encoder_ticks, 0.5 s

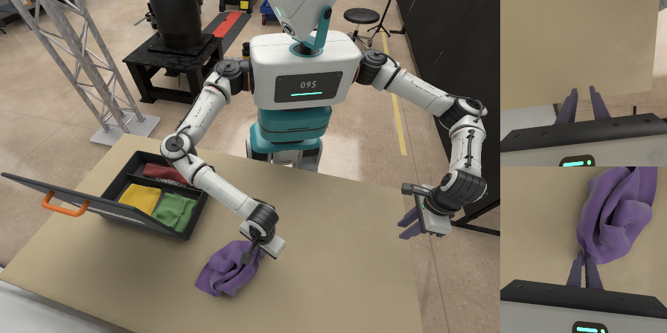R joints 77 34 -88 82 -100 83 92, 521 -188 13, 0 0 -100, -69 -72 0, 9. L joints 79 45 -79 86 82 -93 -71, 522 270 82, 0 0 -100, -93 36 0, 30. Torso joints 396. Base. Camera 746 -230 780, -61 4 -79, 10 99 -2
2927,2435,1042,2983,915,2996,3097,9,2944,2560,1153,3029,2976,992,1238,30,396,0,0,2048

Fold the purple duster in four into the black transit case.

2926,2435,1042,2983,914,2995,3098,4,2945,2560,1153,3028,2976,992,1238,30,395,0,0,2048
